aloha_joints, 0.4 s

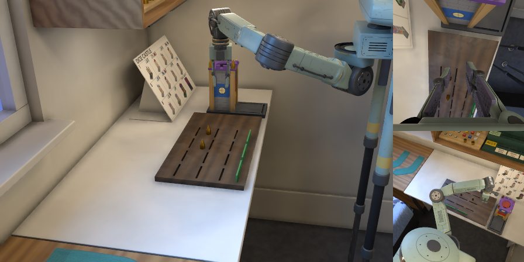R joints -46 112 80 102 66 94 24, 696 -72 192, 0 0 -100, -99 -13 0, 32. Torso joints 618. Base. Camera 410 1566 770, 21 -88 -43, -98 -22 -3
[-0.806, 1.955, 1.404, 1.776, 1.160, 1.647, 0.426, 0.26, 0.618, 0.000, 0.000, 0.000]

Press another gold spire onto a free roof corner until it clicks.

[-0.917, 1.909, 1.498, 1.806, 1.223, 1.557, 0.226, 0.26, 0.618, 0.000, 0.000, 0.000]
